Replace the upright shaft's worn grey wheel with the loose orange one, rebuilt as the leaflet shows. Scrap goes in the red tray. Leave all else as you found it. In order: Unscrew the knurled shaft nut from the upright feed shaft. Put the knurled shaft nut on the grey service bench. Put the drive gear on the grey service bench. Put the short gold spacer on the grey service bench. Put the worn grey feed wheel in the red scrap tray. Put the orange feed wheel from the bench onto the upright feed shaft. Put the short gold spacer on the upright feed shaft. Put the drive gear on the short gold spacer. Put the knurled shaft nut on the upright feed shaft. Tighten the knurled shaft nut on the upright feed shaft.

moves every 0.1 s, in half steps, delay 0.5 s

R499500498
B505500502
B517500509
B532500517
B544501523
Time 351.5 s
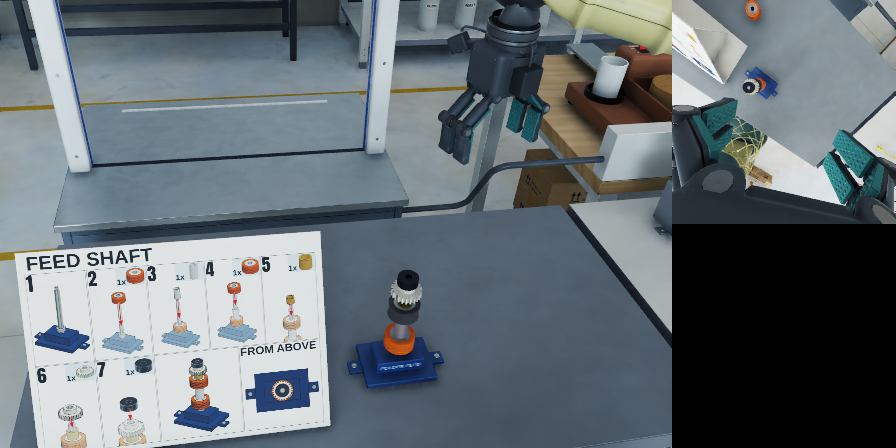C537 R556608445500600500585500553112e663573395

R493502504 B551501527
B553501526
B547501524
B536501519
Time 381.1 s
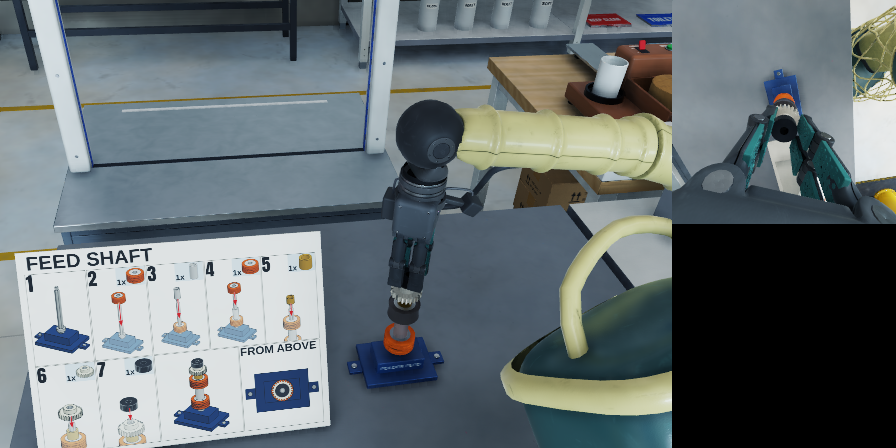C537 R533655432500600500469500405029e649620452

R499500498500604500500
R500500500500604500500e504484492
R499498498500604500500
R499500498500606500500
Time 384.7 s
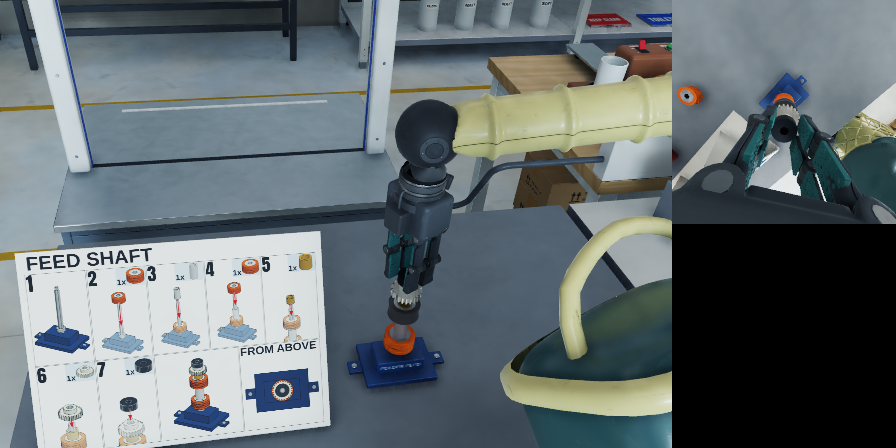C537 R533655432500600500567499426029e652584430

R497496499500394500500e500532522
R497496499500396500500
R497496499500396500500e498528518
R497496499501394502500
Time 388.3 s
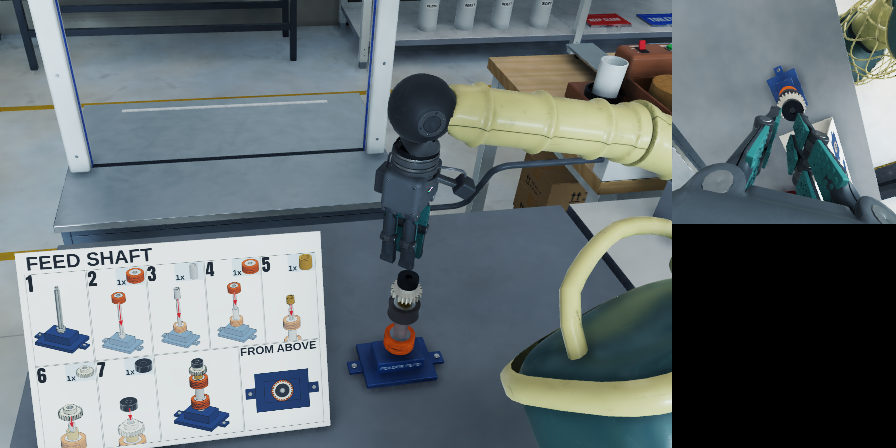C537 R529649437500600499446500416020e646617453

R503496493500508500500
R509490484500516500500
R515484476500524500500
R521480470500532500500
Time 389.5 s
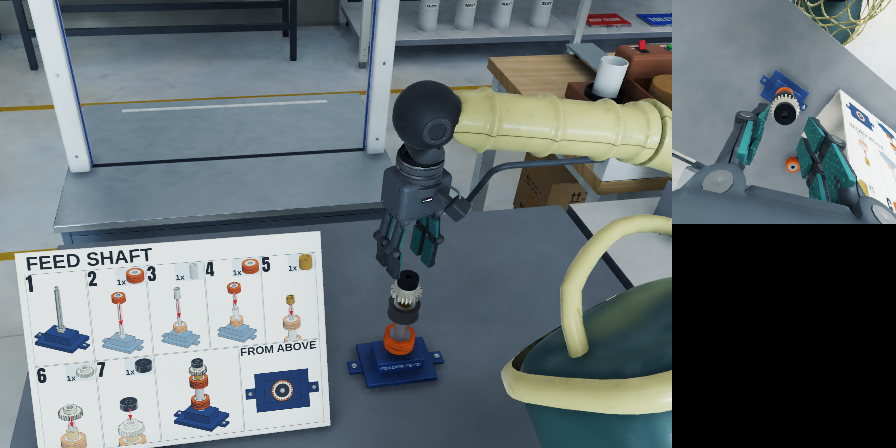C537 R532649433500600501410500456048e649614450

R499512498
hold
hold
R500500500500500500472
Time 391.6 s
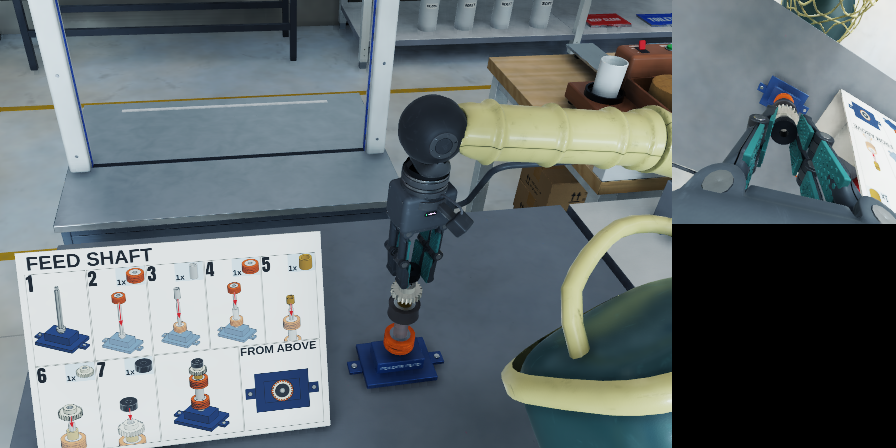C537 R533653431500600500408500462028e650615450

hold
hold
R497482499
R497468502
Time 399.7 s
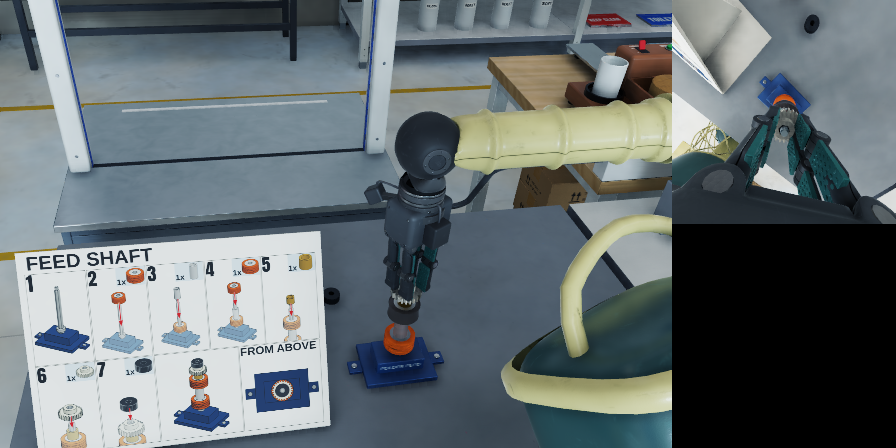C537 R533659432500600500578500563023e653602443

R496480527
R491520544
R487552557
R488572561
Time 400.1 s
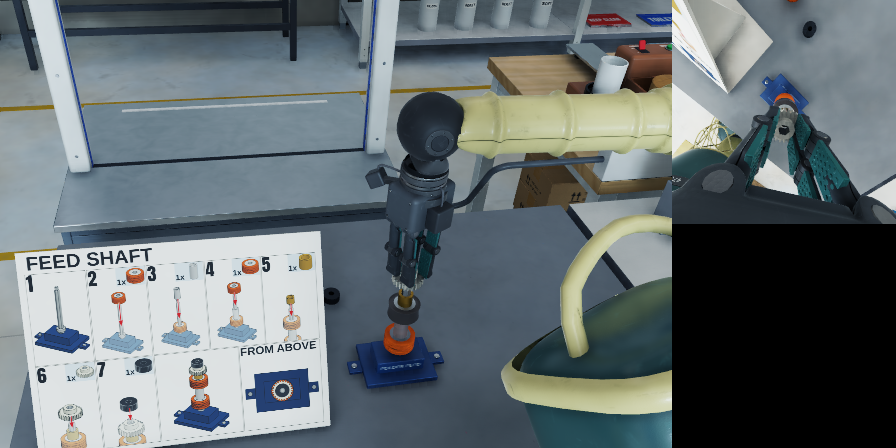C537 R533650432500600500578500563023e653600441

R489584560e492538524
R490588554e493540526
R490592550e491536523
R490594547e492534520
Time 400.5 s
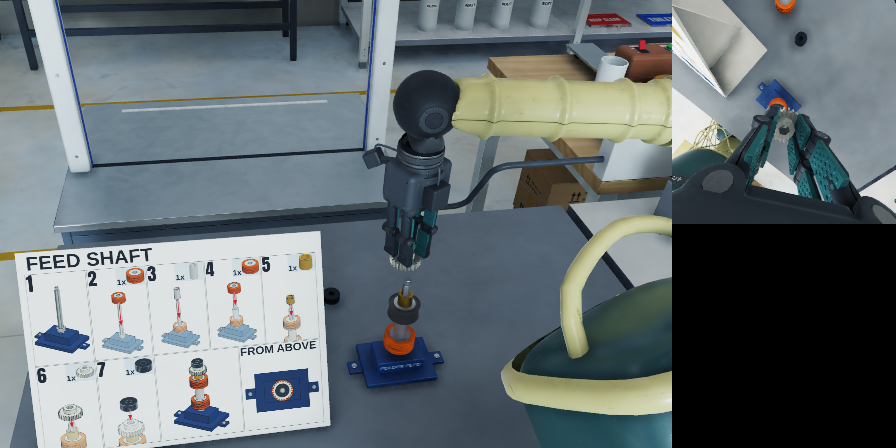C537 R532649439501600500578500563023e652599441

R491596544e490536521
R493598533e492534520
R496598522e492530517
R498578511e494526513
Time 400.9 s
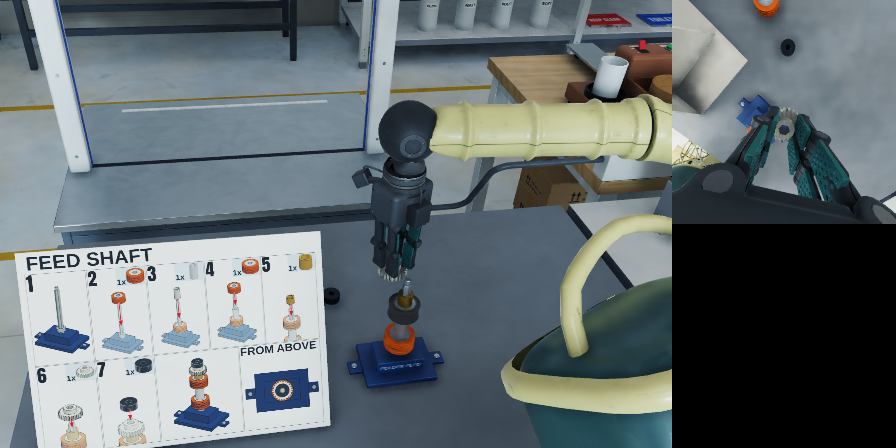C537 R529667452501600499578500563023e649606446

R499554503
R501536497
R499524496
R499512498
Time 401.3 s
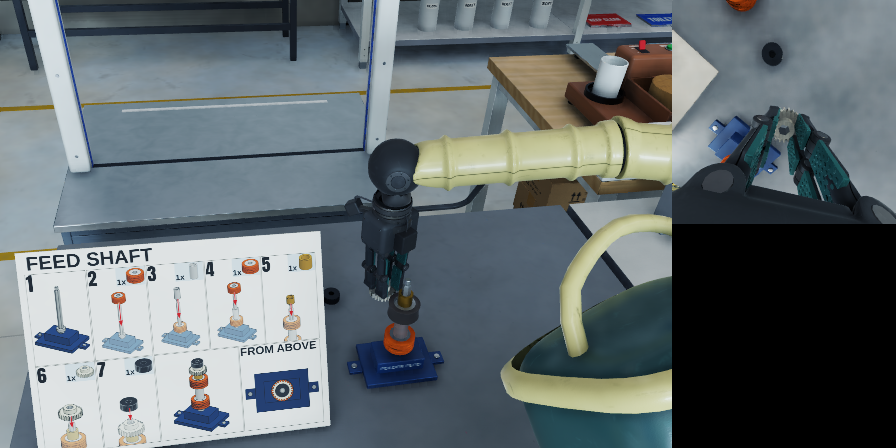C537 R528689460501600500578500563023e646613451

hold
hold
R500502500500500500517
hold
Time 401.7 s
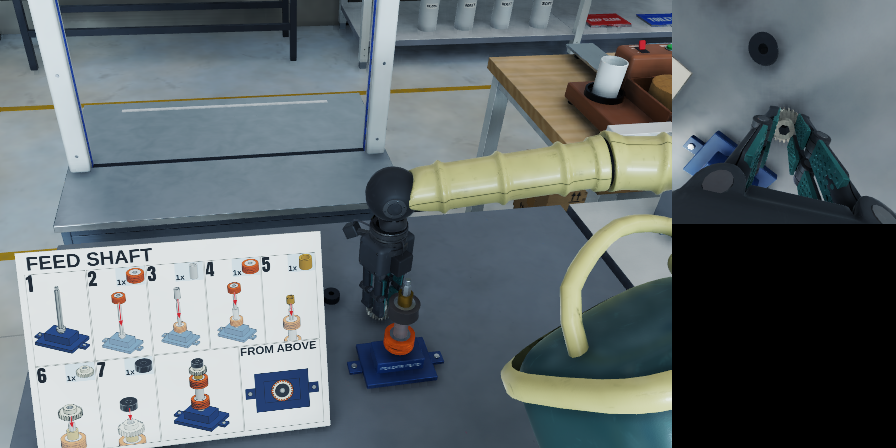C537 R528700461500600500578500563023e645617453

hold
hold
hold
hold
R499484498
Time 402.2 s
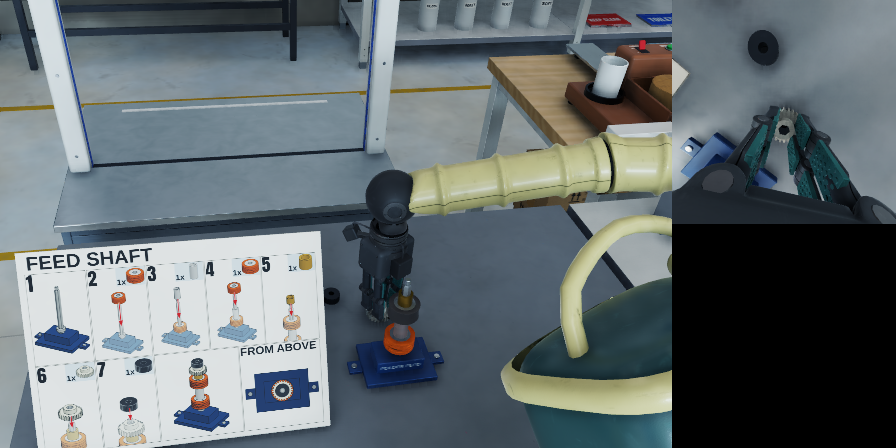C537 R528701461500600500578500563024e645618453

R499464498
R500436493e511486491
R503414486
R503404476
R504402466
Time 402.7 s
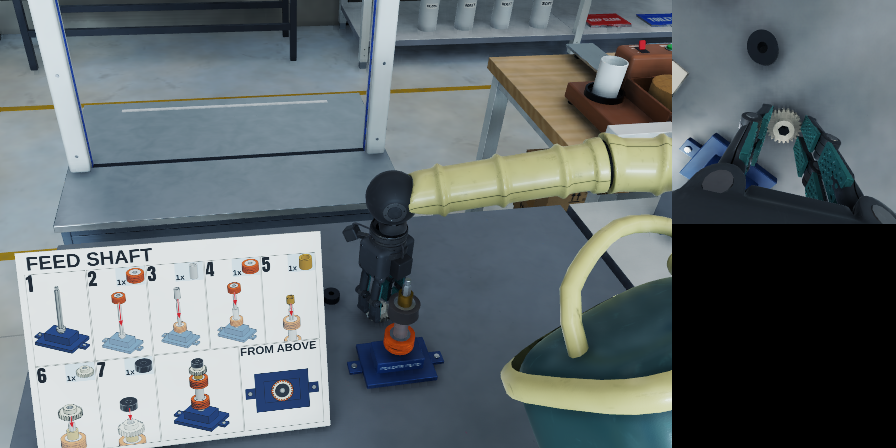C537 R528701461500600500578500563040e645618453

R505402461e511468481
R507402457e511472481
R509404456e508468480
R507408450e507466478
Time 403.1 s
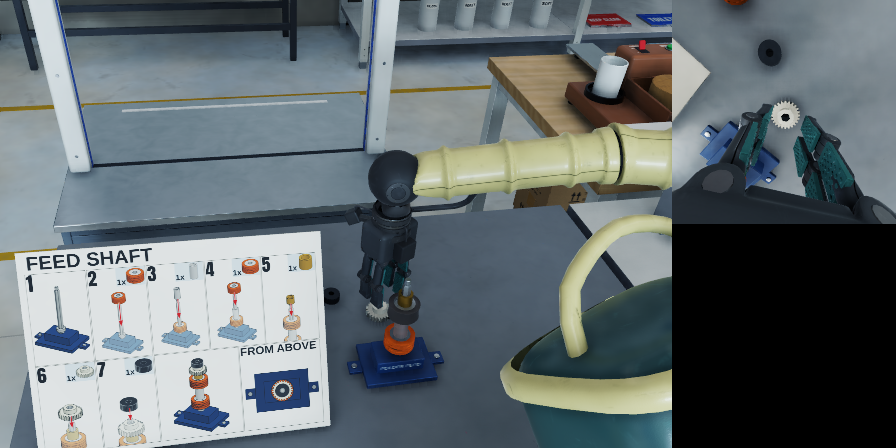C537 R528688460500600500578500563040e647614451

R510418438e507468478
R511434430e508472480
R510462436
R509494448
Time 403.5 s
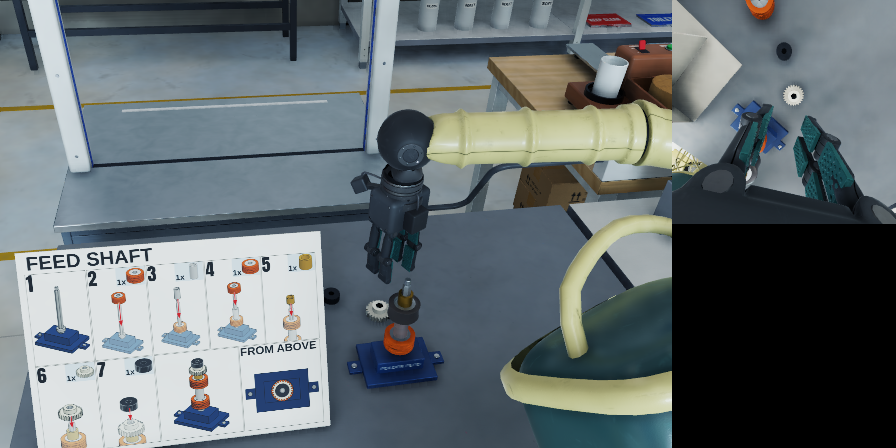C537 R529667452500600500578500563040e650607447

R505534468
R502562484
R500570493e500524514
R501560497e500526514
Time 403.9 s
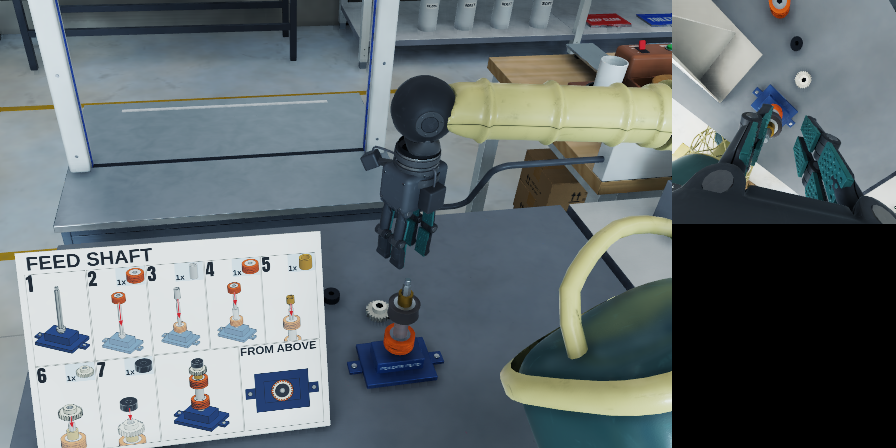C537 R532650440500600501578500563040e652600442

R500546500e501520512
R499532498
R499516498
hold
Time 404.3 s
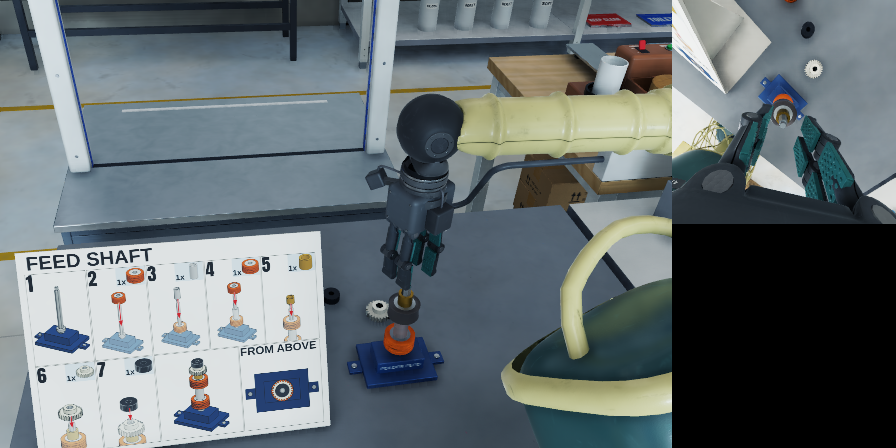C537 R533655432500600500578500563040e653600442

hold
hold
hold
hold
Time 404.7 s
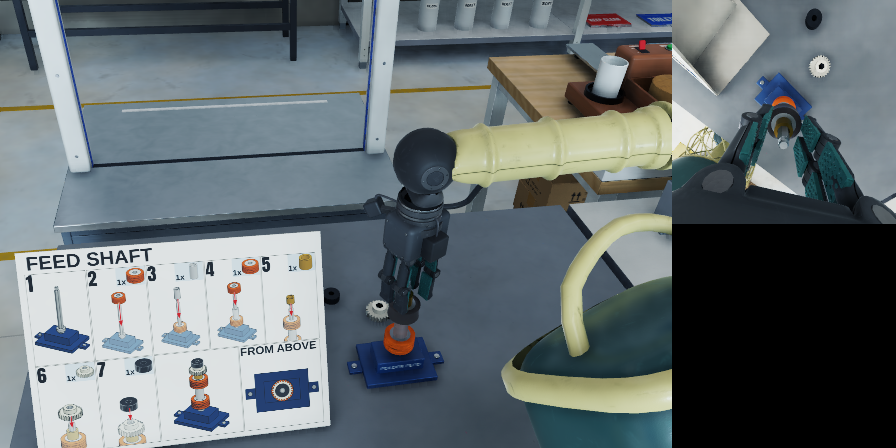C537 R533666432500600500578500563040e653604444

R498498501
hold
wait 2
R500500500500500500471
hold
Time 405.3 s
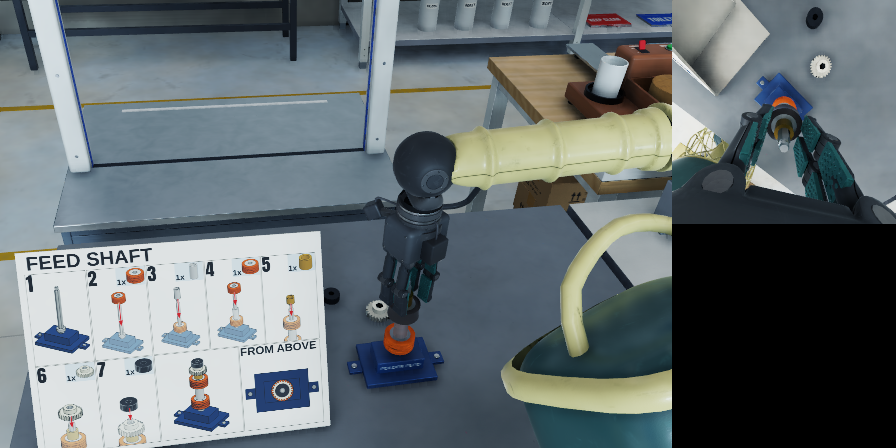C537 R533666432500600500578500563040e653605444

R499500498
hold
hold
hold
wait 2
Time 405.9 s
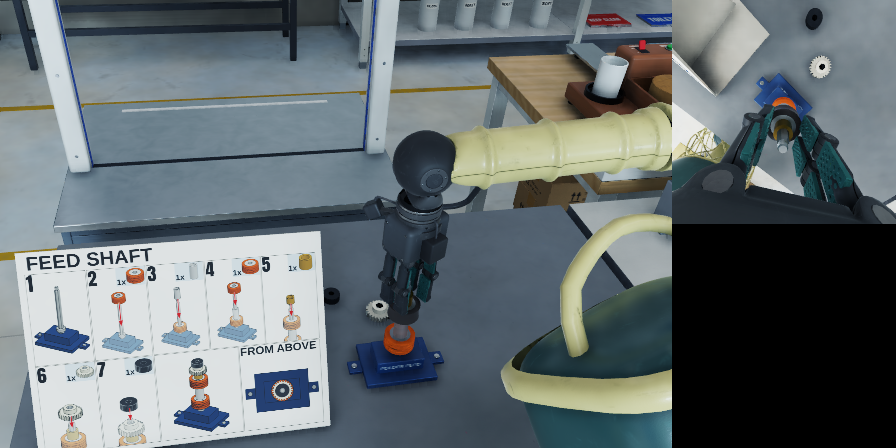C537 R533666432500600500578500563028e653605444

R500484500
R500464500
R499438498
R499424498e501478487
R501426502e499482488
R506442508e503486491
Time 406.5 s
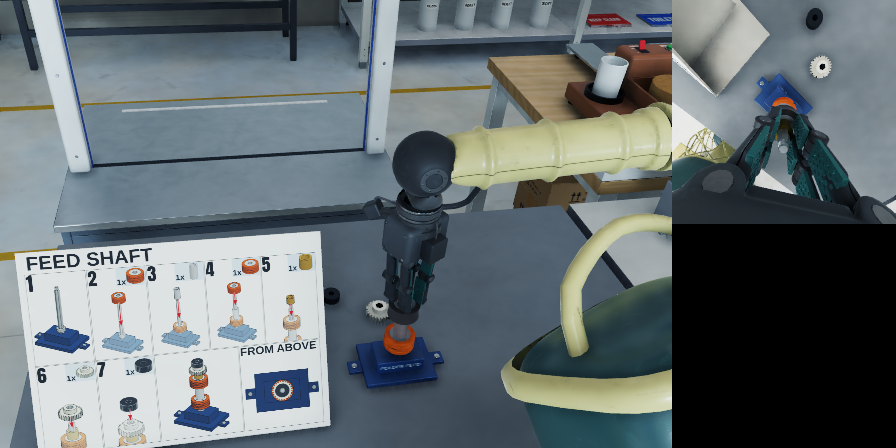C537 R533665432500600500578500563019e653604444

R512476521e509502496
R518512534e517522503
R524546551e525542509
R529568562e531554511
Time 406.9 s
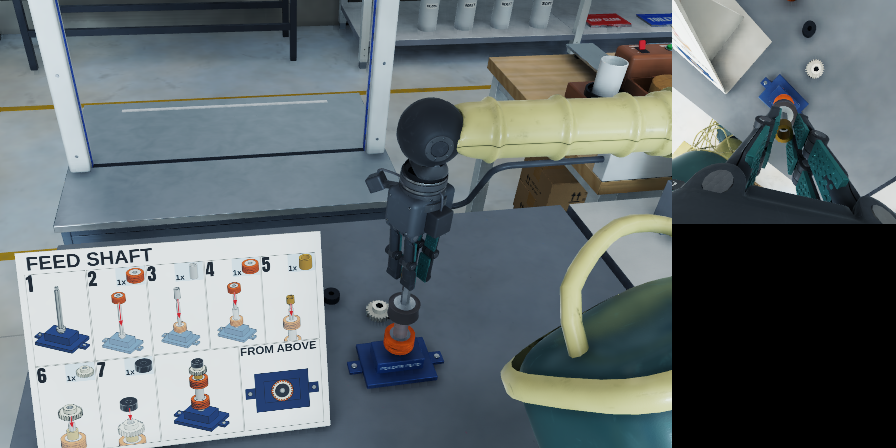C537 R533652432500600500578500563019e653601442

R532578563e533558510
R532580563e532558508
R532580563e530556506
R532582563e529554505
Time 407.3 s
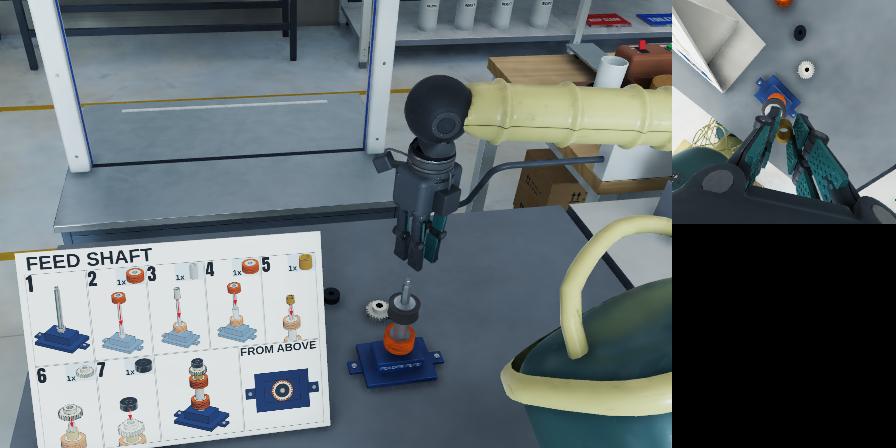C537 R536650438500600500578500563019e655601441

R532582563e527554504
R530584559
R524590547
R518592534
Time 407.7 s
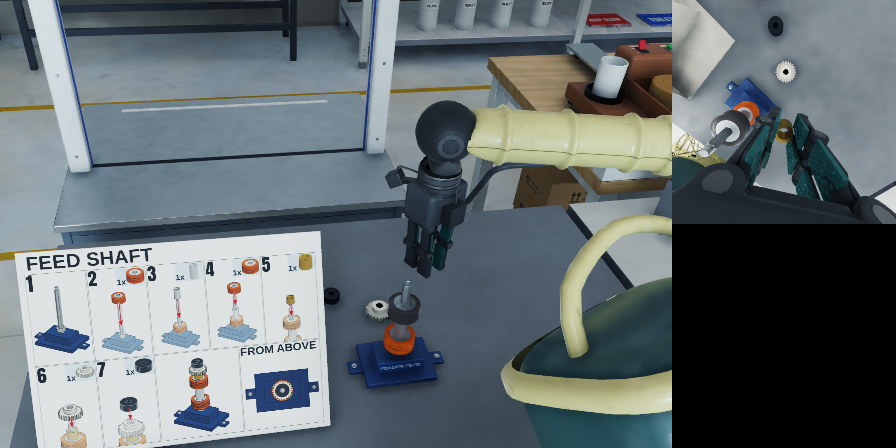C537 R543667452500600499578500563019e662614443

R508576519
R501556504
R499538498
R501524497
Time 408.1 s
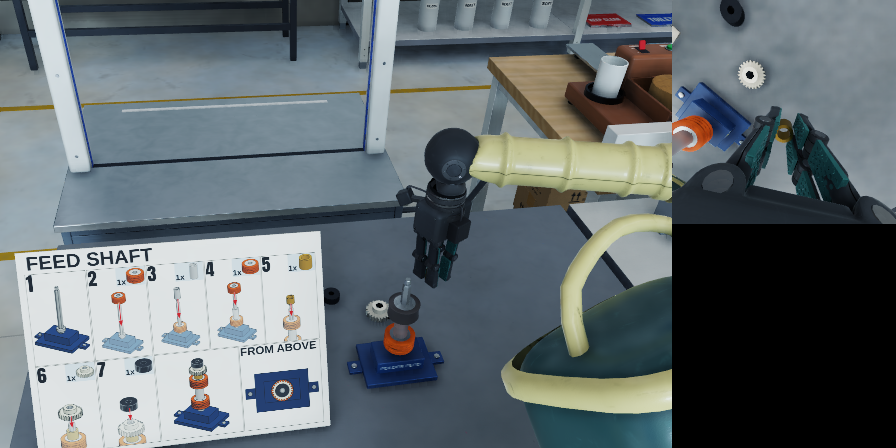C537 R550688466500600499578500563019e668627444

R499512498
hold
hold
hold
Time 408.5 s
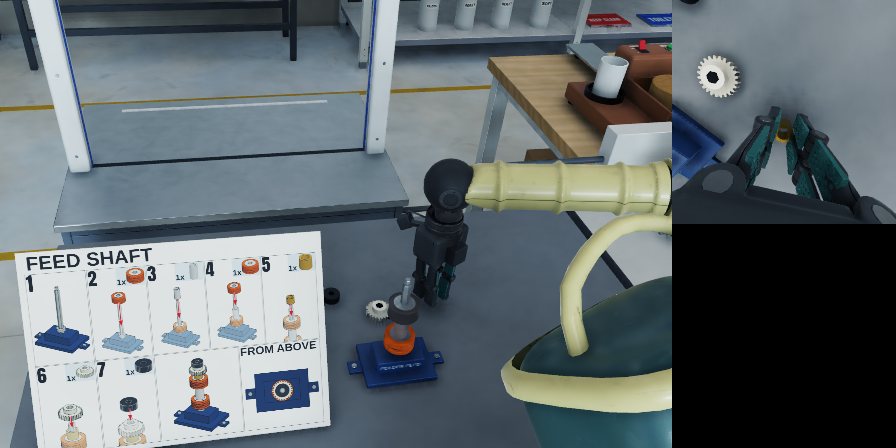C537 R552700469500600500578500563019e669630445

R500500500500500500518
hold
hold
hold
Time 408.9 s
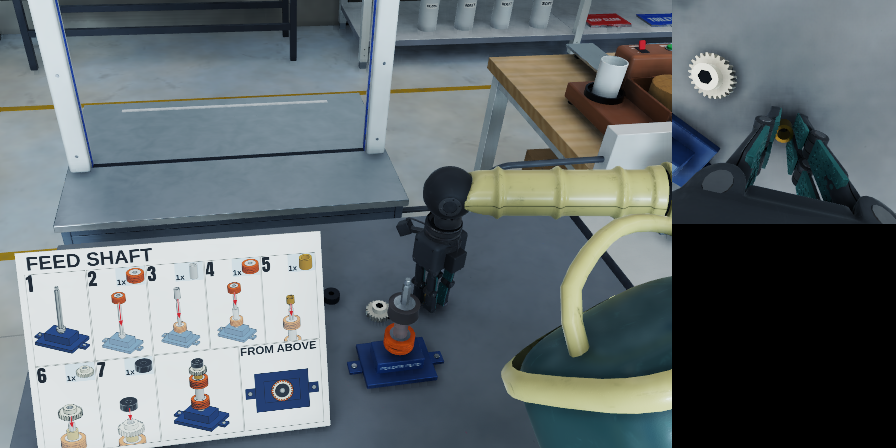C537 R552703468500600500578500563019e669631445

hold
hold
R499484498500500500529
R499462498e503498498
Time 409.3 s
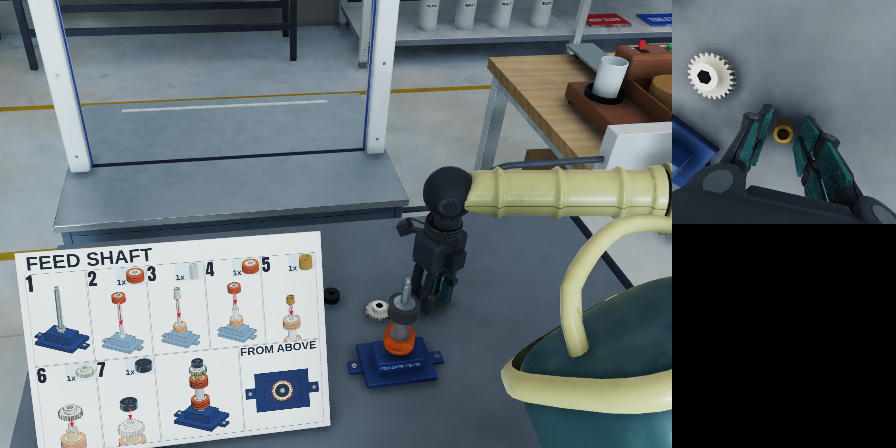C537 R552703469500600500578500563037e669631445

R497434492
R494412487
R485402474
R479402461
R476404453e482460498
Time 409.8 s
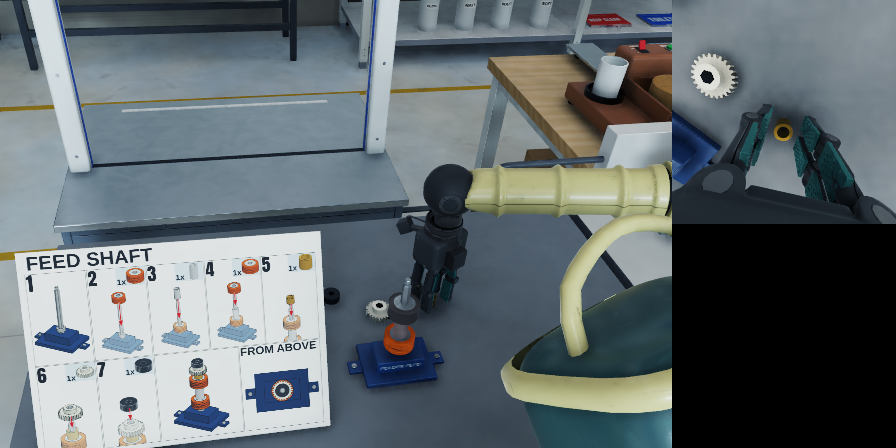C537 R552700469500600500578500563047e669631445

R476406449
R473410446
R470412443
R466420434
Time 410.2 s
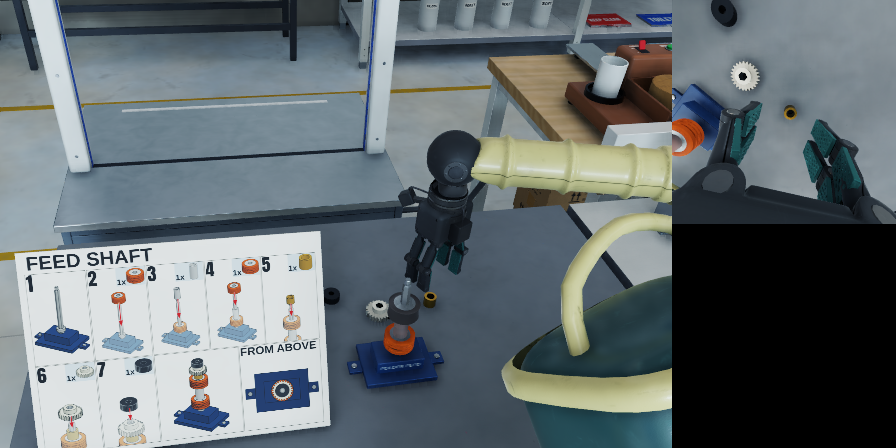C537 R550682465500600500578500563066e669626444

R464430428e465446494
R462448424e463450495
R462468429e463454495
R470500443e473472499
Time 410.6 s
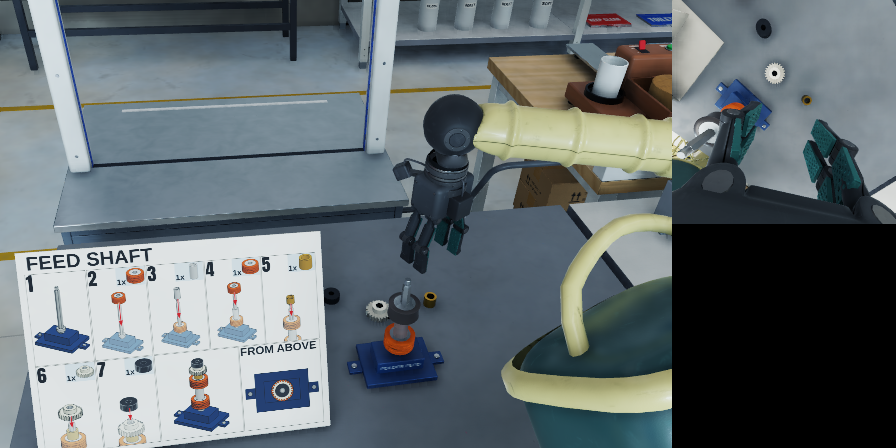C537 R544659452500600500578500563066e663612442

R480532463e482492505
R492568484e492516513
R498590497e498530518
R499588498e499530517
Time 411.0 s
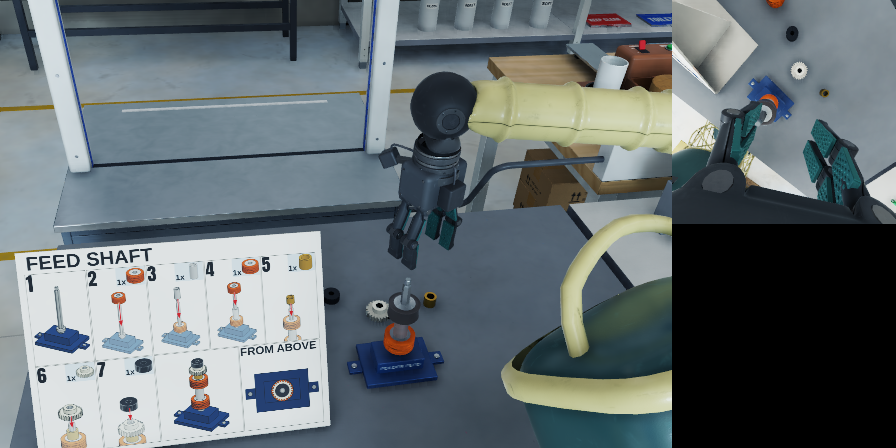C537 R537648439500600501578499563066e657604441

R499568498e499524513
R499548498
R500532500
R499518498
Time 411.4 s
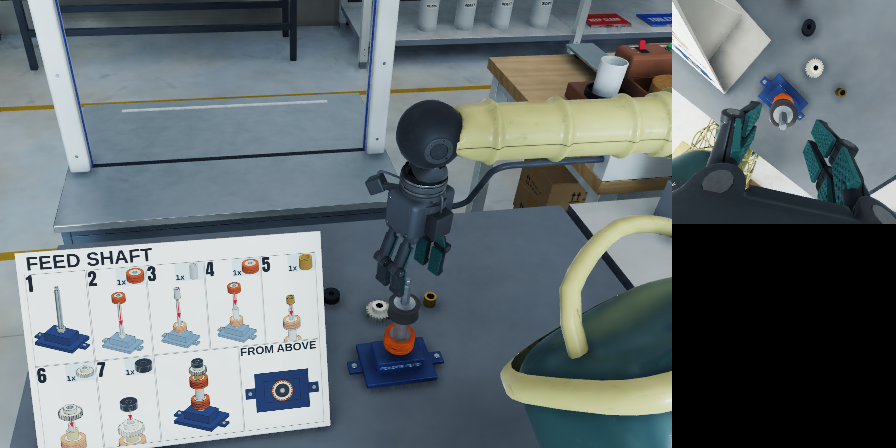C537 R533661432501600500578499563066e653603443

hold
hold
hold
R500498500500500500472
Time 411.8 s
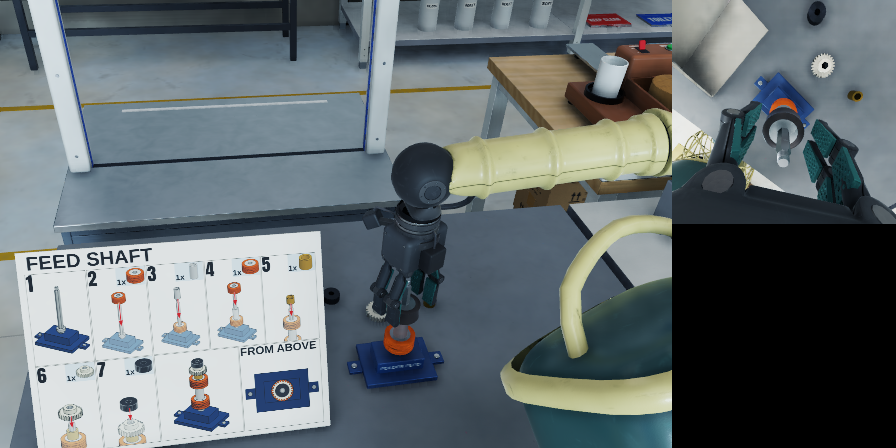C537 R533672432500600500578500563066e652606445

hold
hold
hold
hold
hold
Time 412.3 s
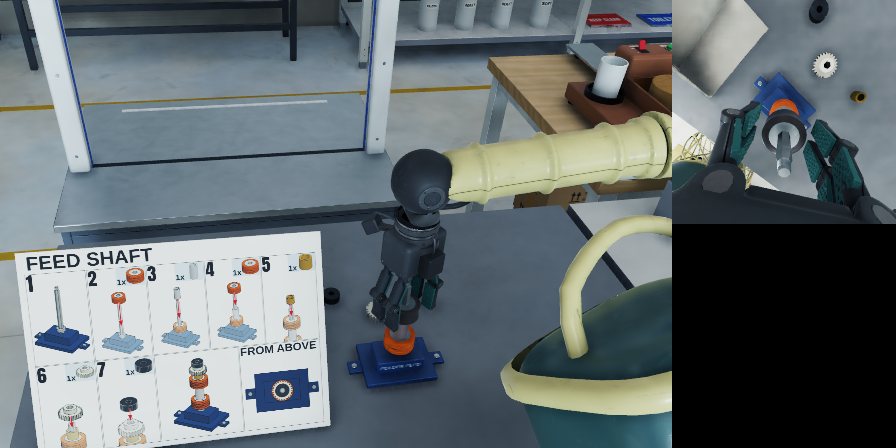C537 R533673432500600500578500563066e652607445

R500484500
R500464500
R501440497
R499420498e501476487
R500410500e498476487
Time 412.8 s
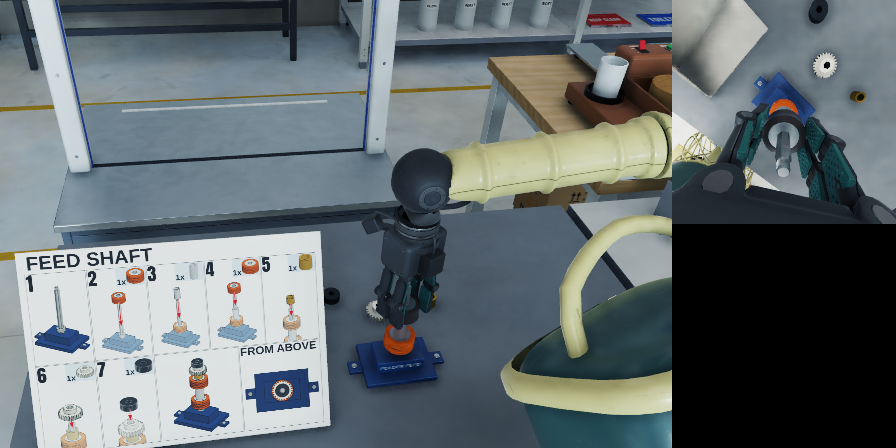C537 R533673432500600500578500563048e653607445

R497414502e496472486
R487428513500498500500e486472490
R474448529500494500500e476476499
R458474552502488499500e457484512
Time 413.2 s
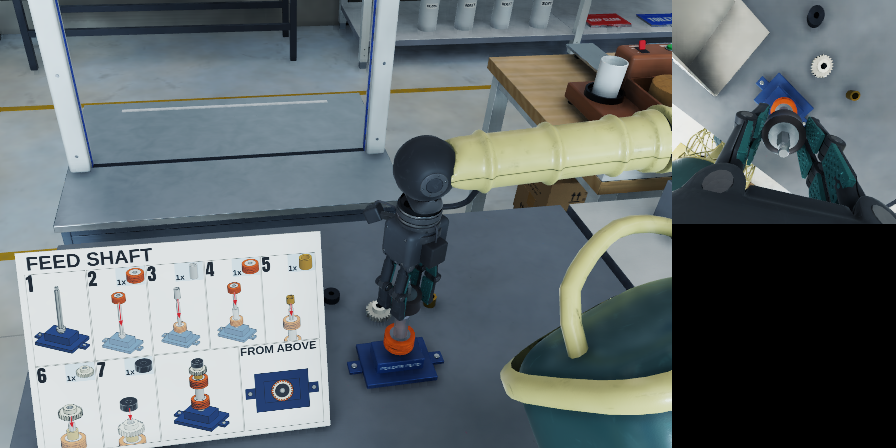C537 R533664432500600500578500563048e653603443

R442496568502484499500
R429510574500480500500
R419516570501480502500e426494525
R414522562501480502500e417496526
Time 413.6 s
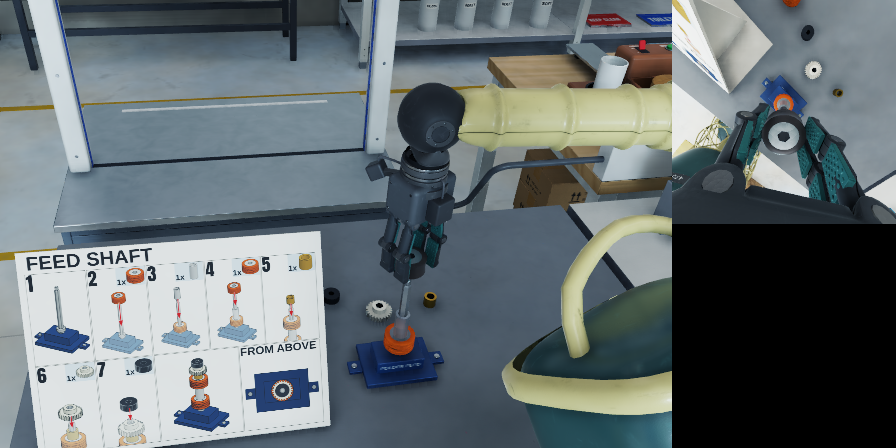C537 R532648433500600500577500563048e652599441

R409526551503480501500e413496524
R404530540503478501500e407498523
R402532529501478502500e405502520
R398534517501480502500e406504517
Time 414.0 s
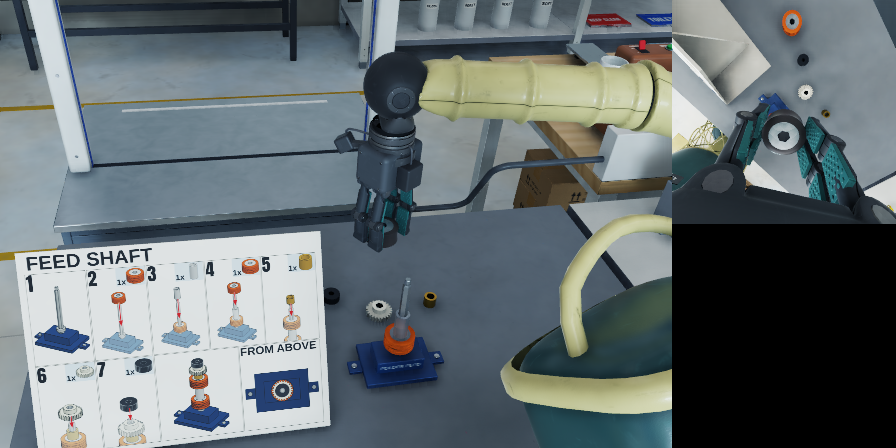C537 R521645447501600499570500572048e640595444

R397538508502480503500e403506514
R398540503501480502500e404510511
R399540500501482502500e402514508
R398540498501482502500e402516505
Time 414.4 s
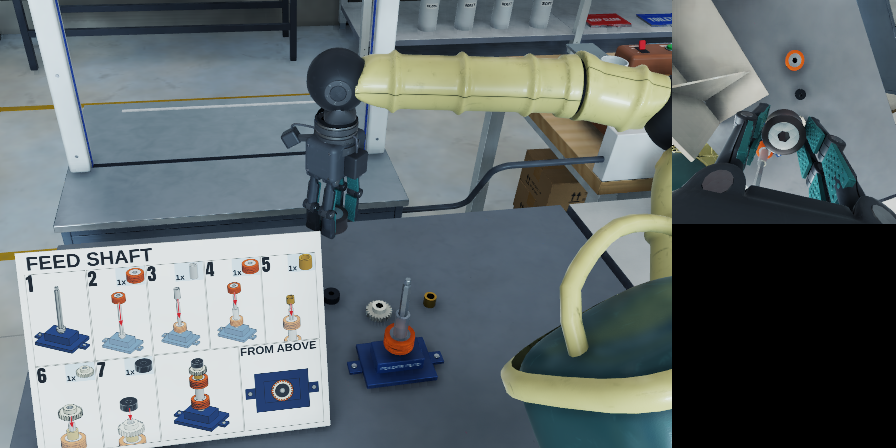C537 R501651458501600499558500582048e621594450

R398540498501480502500e401522503
R398540498501480502500e401524499
R398540498501482502500e403526495
R398540498502482503500e401528491
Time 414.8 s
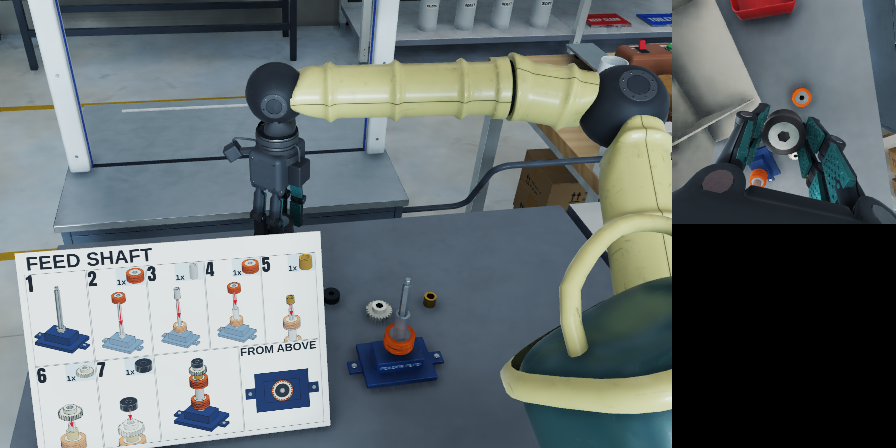C537 R477660461501600499543500590048e594596453

R398540498502480503500e401532489
R398540498501480502500e401538484
R401540499501482502500e401540481
R412544498503484501500e415540480
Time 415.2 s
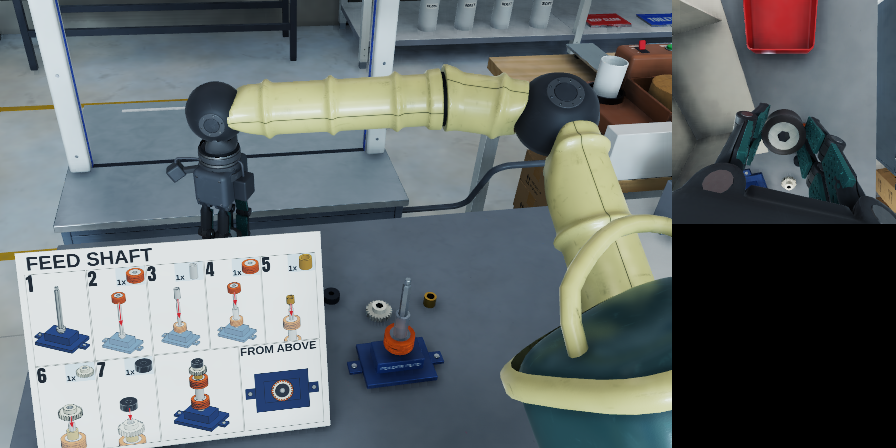C537 R455668461501600499530501595048e571601453

R432546499503486501500
R458544499
R483536499
R497520499
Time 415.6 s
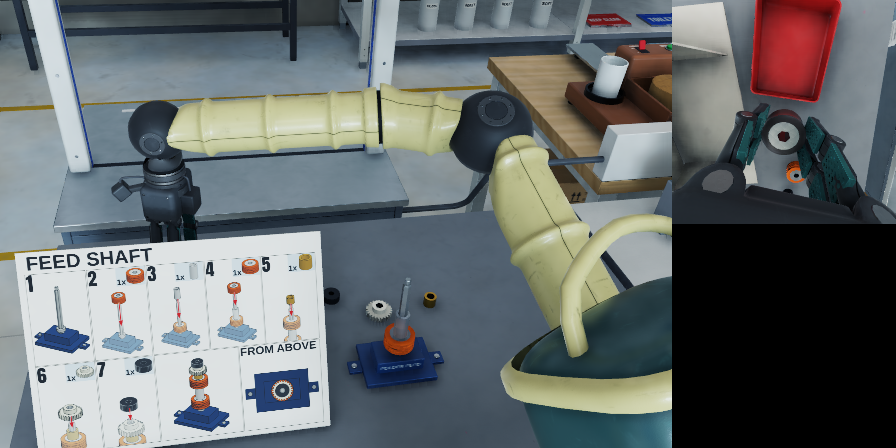C537 R436676461501600499518501598048e555607450

hold
hold
R499500498
hold
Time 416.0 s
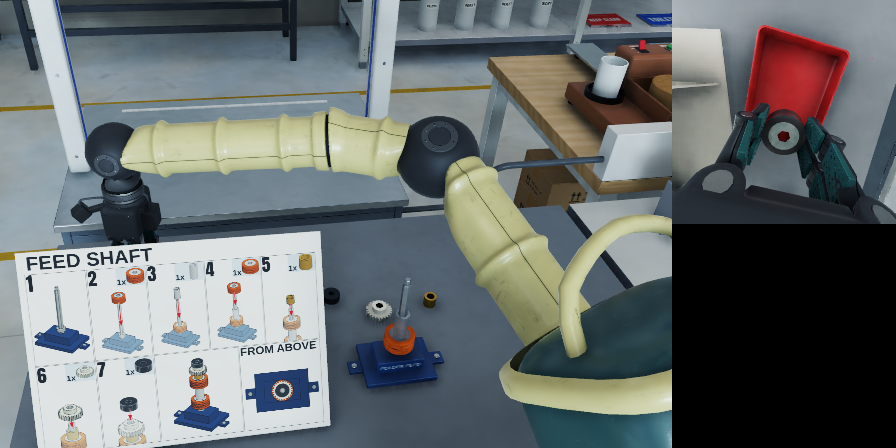C537 R421686461501600500508500600048e539616447

hold
hold
R502500499
hold
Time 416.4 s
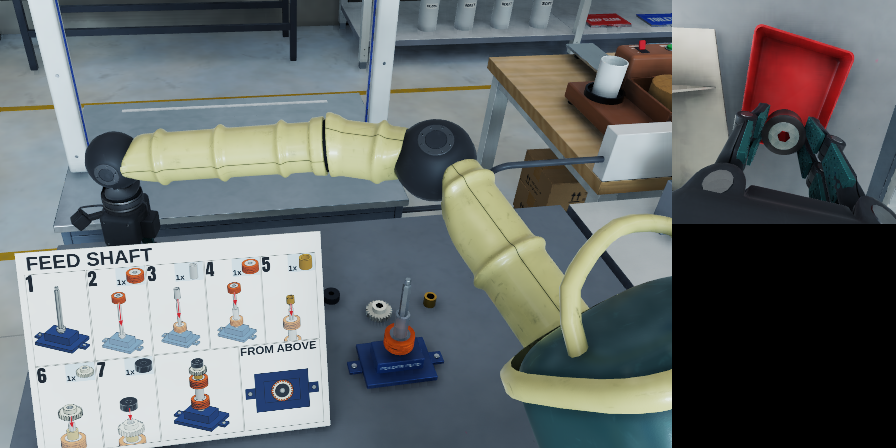C537 R421688461501600500508500600048e539616447

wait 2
R500510500
R500524500
R497542499e500524507
R497550499e499530510
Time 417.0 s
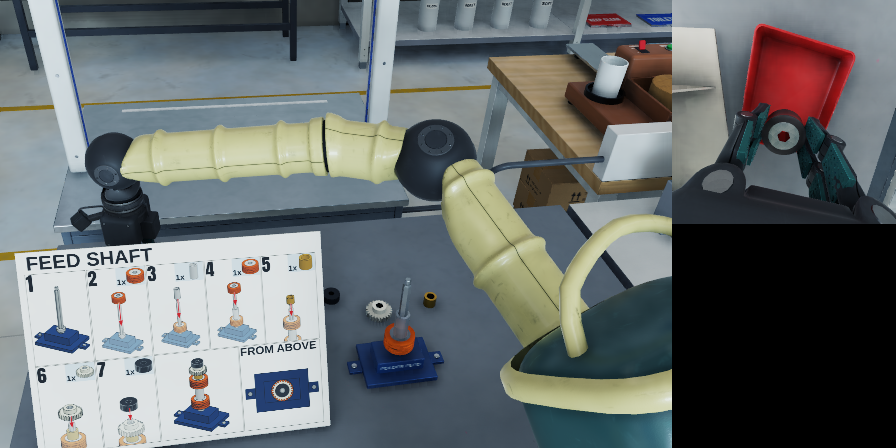C537 R421688461501600500508500600048e539616447

R500544500
R500532500
R499522498
R500516500
R500508500
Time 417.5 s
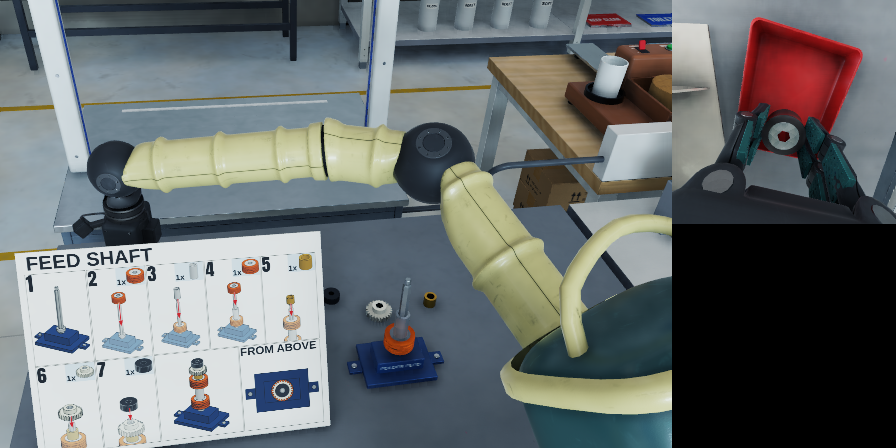C537 R420693461501600500508500600048e539618448

hold
hold
R500504500500500500516
hold
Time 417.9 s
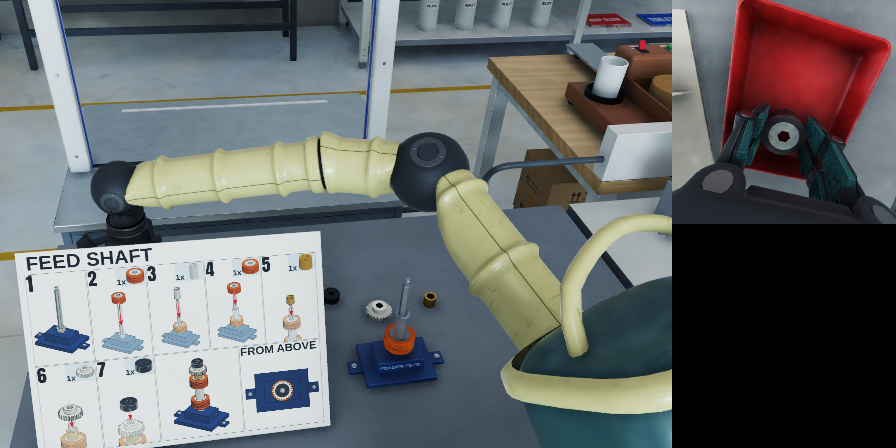C537 R420701461501600500508500600048e538622449

R500502500
hold
hold
hold
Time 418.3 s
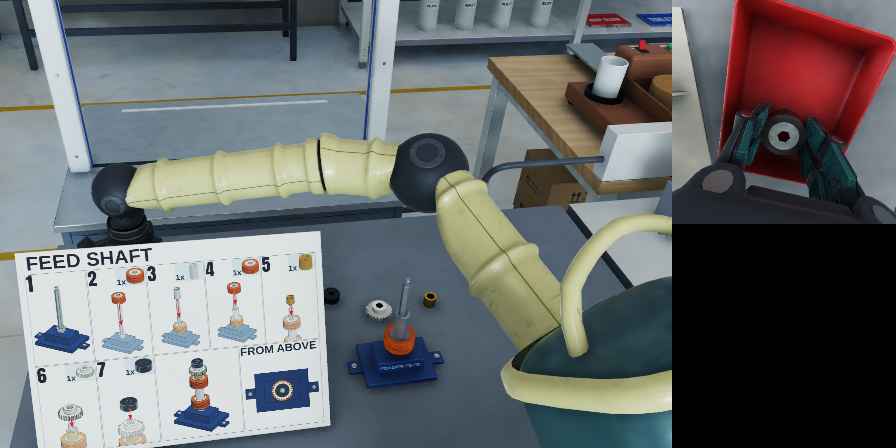C537 R420702461500600500508500600048e538623449

hold
R500484500500500500504
R500464500
R502436499e508474494
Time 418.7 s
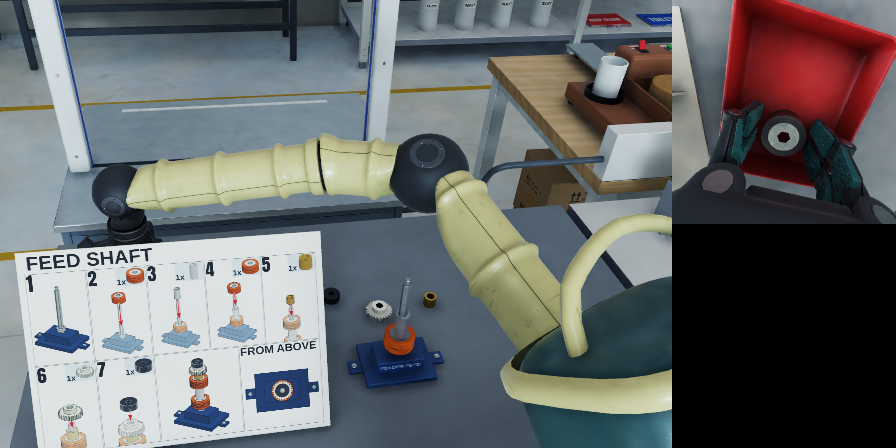C537 R420703461500600500508500600064e538623449

R507420500e513468494
R518430502500506500500e525466498
R532454505500516500500e535470506
R547478510500526500500e547474512
R561490512500532500500e559476516
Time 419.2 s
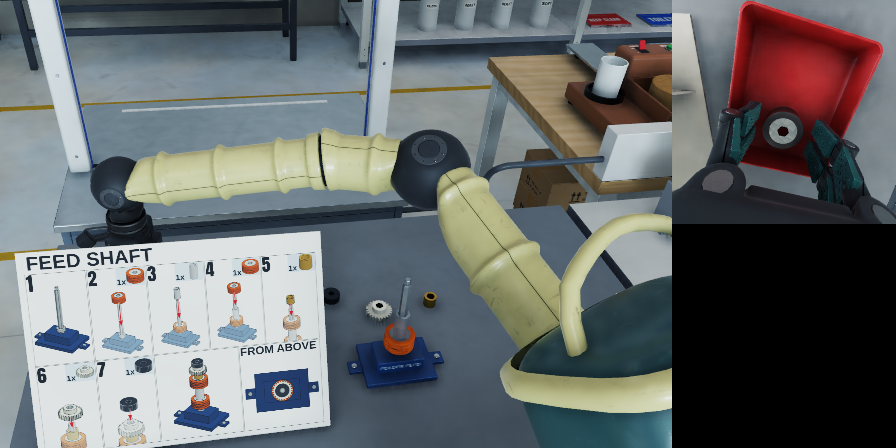C537 R420695461500600500508500600068e539619448

R568498512500536500500e565480519
R571500513500536500500
R569502514499536498500
R569502514497536499500
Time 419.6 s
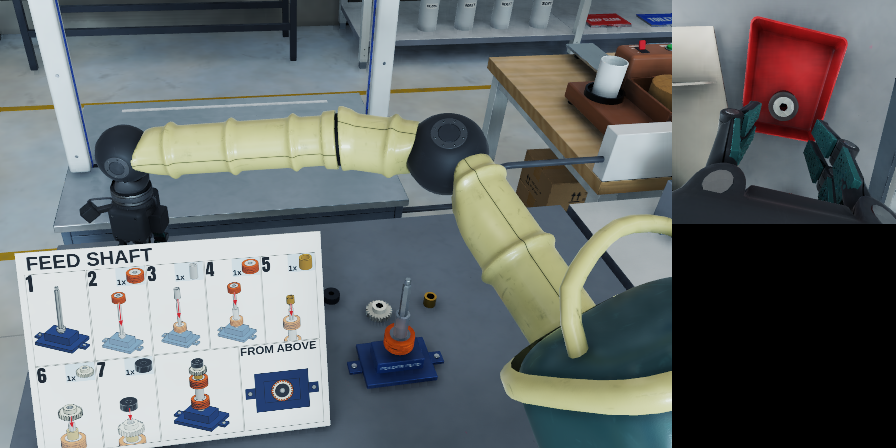C537 R425685462500600500516500599068e543614448

R571502513499536498500e567488513
R571502513500536500500
R569502514500536500500
R569502514499536498500
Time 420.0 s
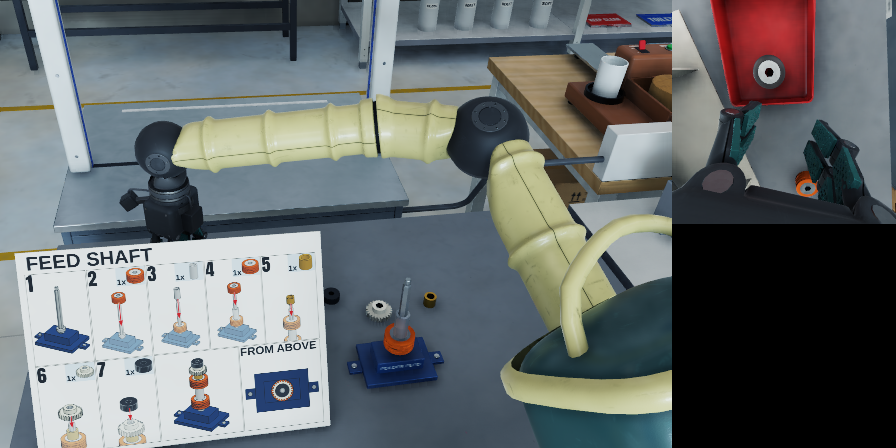C537 R440684465500600501542499591068e557609452

R571502513499536498500e564492506
R571504513499536498500e567496506
R570504516500536500500e564492503
R565504512500534500500e560492501
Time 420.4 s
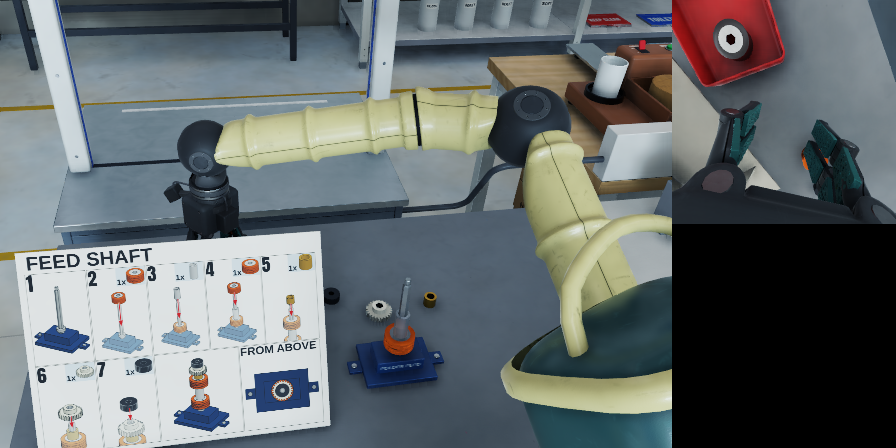C537 R456685468499600501565500576068e572605455

R552512509499528498500
R536524507499520498500
R518530505
R507528500
